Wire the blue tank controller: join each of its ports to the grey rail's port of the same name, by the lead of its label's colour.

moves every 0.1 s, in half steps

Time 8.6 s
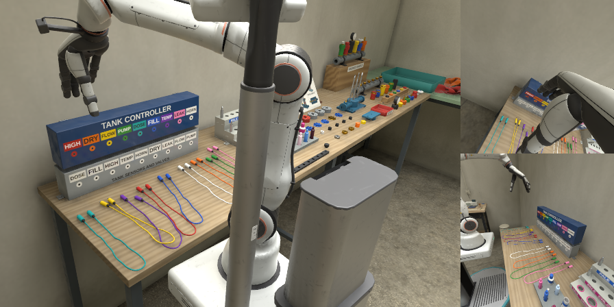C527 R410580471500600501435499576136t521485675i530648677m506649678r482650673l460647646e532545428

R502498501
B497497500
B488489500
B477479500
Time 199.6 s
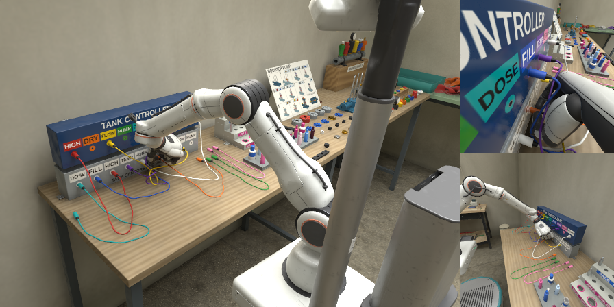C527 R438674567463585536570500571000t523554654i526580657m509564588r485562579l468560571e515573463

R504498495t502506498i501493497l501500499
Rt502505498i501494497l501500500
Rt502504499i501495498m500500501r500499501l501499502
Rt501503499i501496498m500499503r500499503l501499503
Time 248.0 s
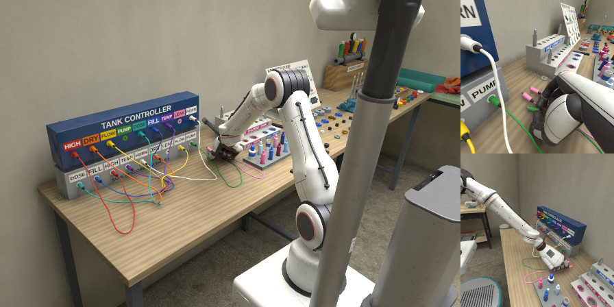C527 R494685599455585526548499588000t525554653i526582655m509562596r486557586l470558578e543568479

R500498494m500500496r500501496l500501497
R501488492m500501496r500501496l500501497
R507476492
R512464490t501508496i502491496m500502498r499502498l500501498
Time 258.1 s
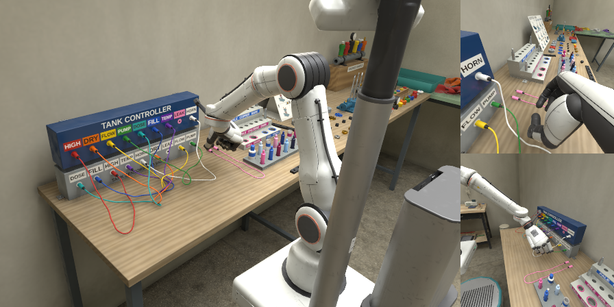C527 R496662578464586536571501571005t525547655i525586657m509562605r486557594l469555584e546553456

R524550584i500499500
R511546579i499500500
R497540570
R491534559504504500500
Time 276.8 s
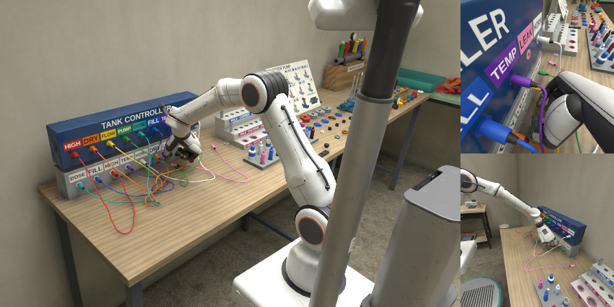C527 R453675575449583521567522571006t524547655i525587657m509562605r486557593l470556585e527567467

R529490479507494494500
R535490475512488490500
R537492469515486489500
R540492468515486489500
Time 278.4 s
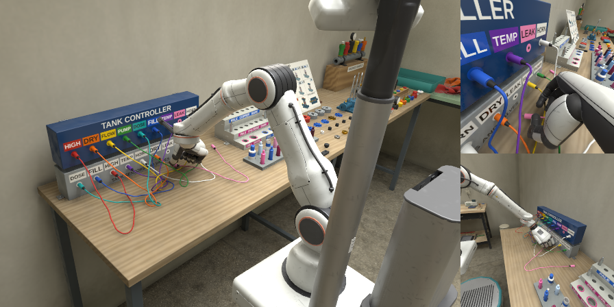C527 R458677570458587525551500586006t524547655i525587657m509562605r486557593l470556585e530562462

R484532509499496497500
R496532505499496497500
R502528501
R503522499500498500500
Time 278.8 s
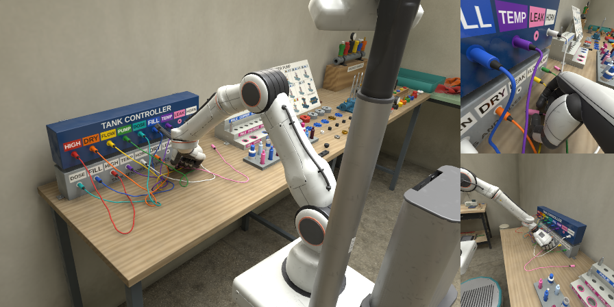C527 R456684571460589523549500587006t524547655i525587657m509562605r486557593l470556585e527566466

R501516498
R503510499
Ri500499500
hold
Ri500499500
Rt500502500i500497500
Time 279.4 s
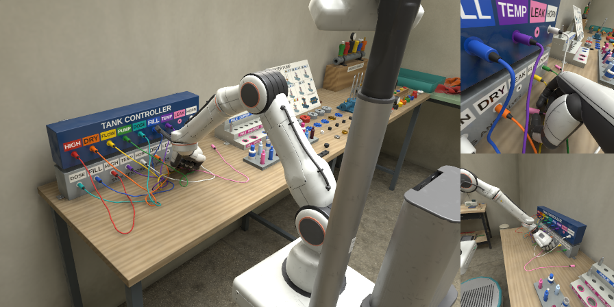C527 R456685571459588523549500587006t525547654i525586656m509562605r486557593l470556585e526567467

Rt500504500i501495500
R505504498
Rt499503500i500495500
Rt499503500i500495500
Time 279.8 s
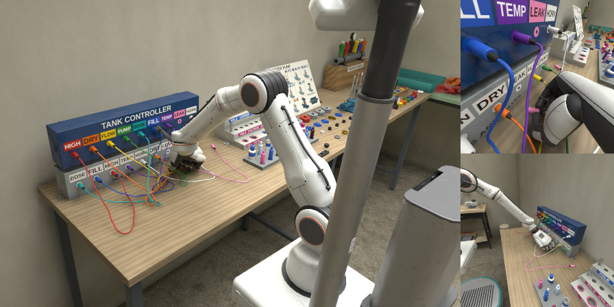C527 R457685570459588523549500587000t525550654i526581657m509562605r486557593l470556585e526567466

Rt499501499i500498499
R503502497t500507497i501493496m500500496r500501497l500500497
R503496497t501512495i502488494m500499495r500500496l501500496
R505486498499502502500t501513495i503487494m500500495r500500496l501501496
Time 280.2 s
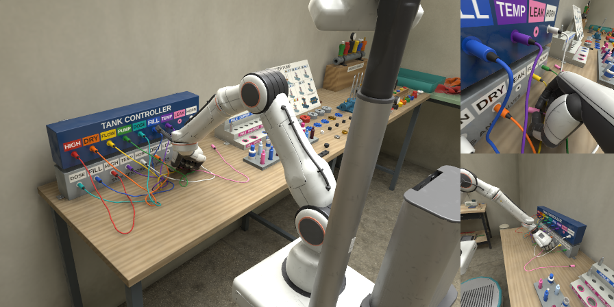C527 R457685570459588523549500587000t525551654i526579656m509561601r486557590l470556581e526567466

R504474500496506505500t501511495i502490495m500500495r500500496l501501496
R504468501492512510500t500507497i501493497m500500496r500500496l501501496
R502462507488518515500t500506497i500494497m500500496r499501496
R500462511485524516500t500508497i501492497m500500496r499501496l500501497
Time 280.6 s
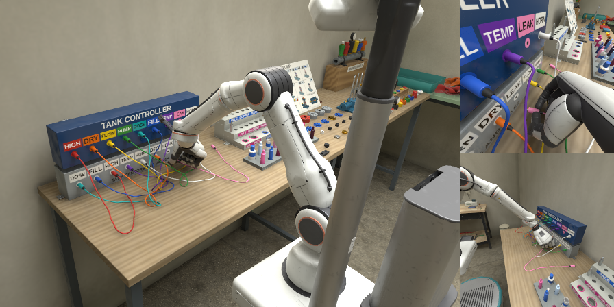C527 R457678571454586522558510581000t525551654i526579656m509562596r486558585l470557577e529565465

R495470513485526518500t500509496i501491496m500500496r500501496l500501497
R491480514485522516500t501511495i502490495m500500496r500501496l500501497
R493490508490512509500t501512494i502489494m500501496l500501497
R499496502497504503500t501513494i502488493r499502498
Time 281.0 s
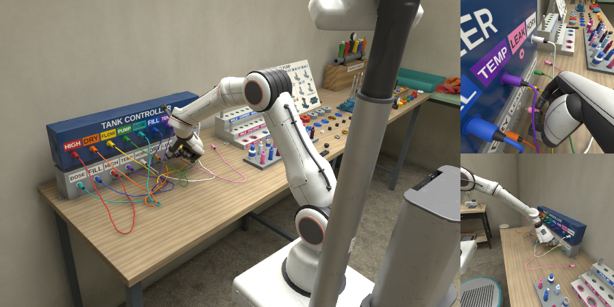C527 R455675573450584521567523571000t525551654i526579656m509562590r486559581l469559573e529566466

Rm500502498l500501499
Rt501509496i502491496r499502499l500501499
R500496500t501508496i502492496r500502499
R493500508500504500500t501511495i502490495
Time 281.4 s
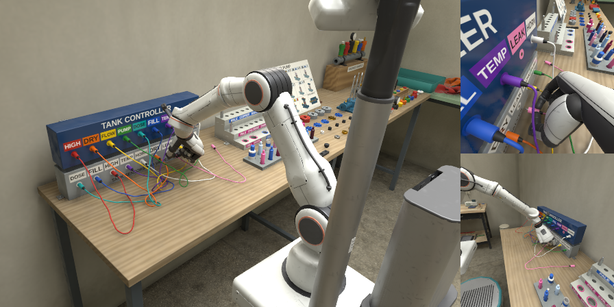C527 R455675574450584521567523571000t525551654i527579656m509564589r486561579l469560572e529566466

R486502514500506500500
R484502515t501512495i502489495
R487498512
R493494508i502489494
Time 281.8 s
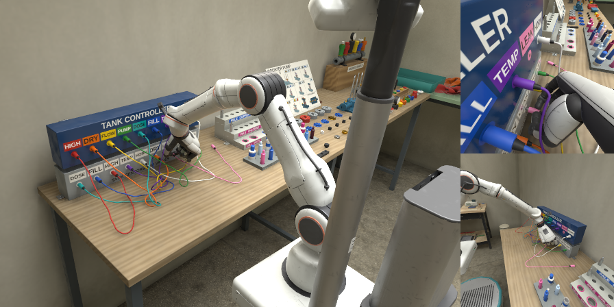C527 R452675577450584522569522569000t525552655i527579657m509564589r486561579l469560572e526569469

R496494505i501488494
R492492505t502514493i502486492
R490490505t503517492i503484491
R485492507502500501500t504519490i504482489
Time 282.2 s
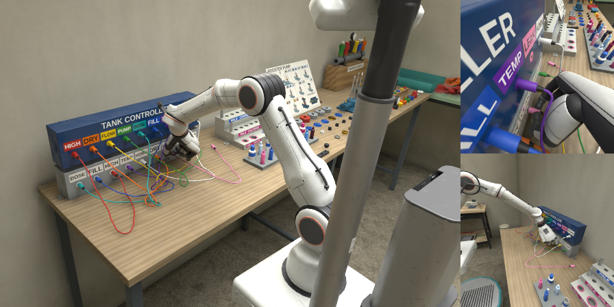C527 R451674578450584523569523569000t523552654i526579657m509564589r486561579l469560572e525570469

R481492512t504521489i504479488
R483494511t505523487i505477486
Rt506524487i505476485
R487494506
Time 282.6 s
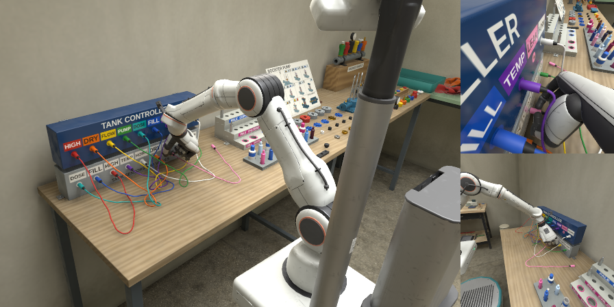C527 R450674579450584523570522568000t521553654i526579657m509564589r486561579l469560572e524571470

hold
hold
R498496499t506518491i504482489m500499504r500499502l501499502
R506498496t504506497i501495496m500497510r500498506l502497508
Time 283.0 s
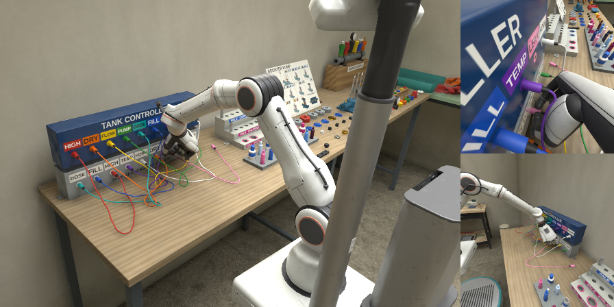C527 R450674579450583523569522569000t522553654i526579657m509563591r486560581l469559573e524571470

Rt503497500i500504499m500499508r500495510l501498508
R504498495t502496500i499506499m500500511r500497510l501498509
R508500490i499505500l500499506
R512502485500496500500t501497501m500499505r500500503l500499504
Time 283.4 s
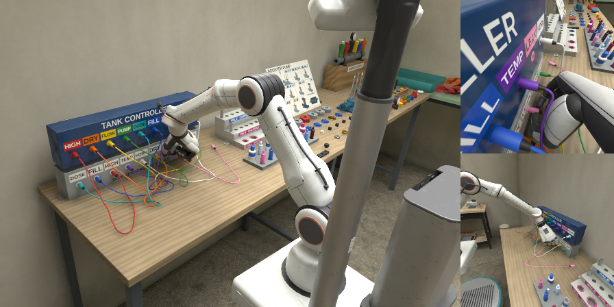C527 R451675577450583523569522569003t524549654i525586656m509562604r486557592l470556584e525570469

R515502484i500500501m499500502r500500502
R514502486500496500500t500500501i500499500
R508502490t499501500
hold
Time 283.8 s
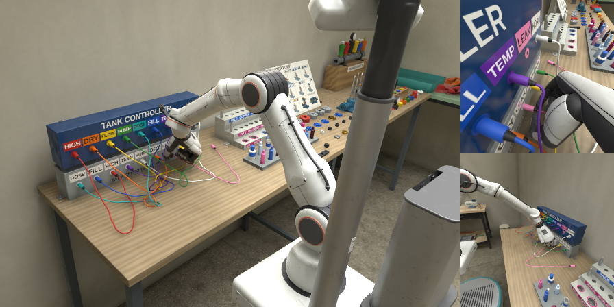C527 R453675575449583522567522571004t524548655i525585657m509561605r486557594l470556585e527567468

R503498499
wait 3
Rt500505500i500495500
hold
Ri501495500
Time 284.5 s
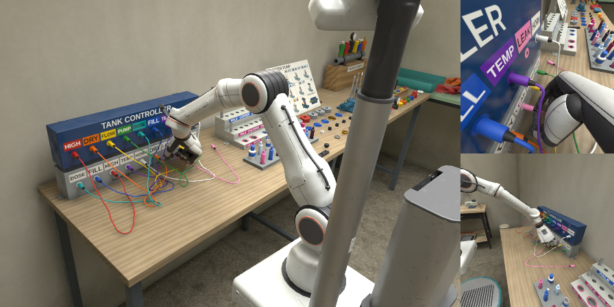C527 R453675575449583522567522571000t524552655i525582657m509561605r486557594l470556585e527567468

Rt501503500i501495500
Rt500503500i501495500
Rt500504500i500500499
Rt500500499i500498499
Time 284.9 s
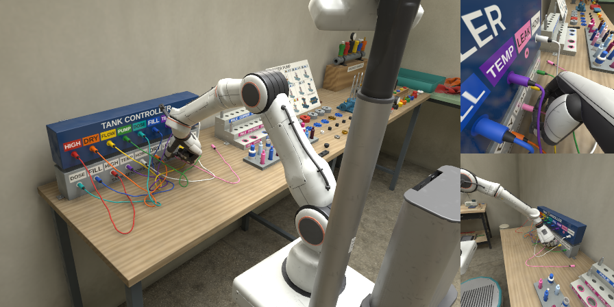C527 R453675575449583522567522571000t524555655i526579657m508562605r486557594l470556585e527567468

Rt501509495i501489495m500500498r500501498l501500498
Rt503517489i504481489m500500495r500500496l501500496
Rt504524486i505476485m500500495r500500496
Rm500500495r500500496l501501496
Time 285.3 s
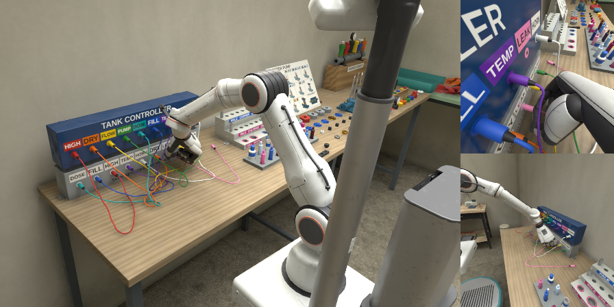C527 R453675575449583522567522571000t525557654i526576656m509562600r486557590l470556581e527567468

Rm500500496r500500496l501501496
R497496501m500500496r500501496
R495494502m500500496r500501496l500501497
R490492505m500500496r500501496l500501497
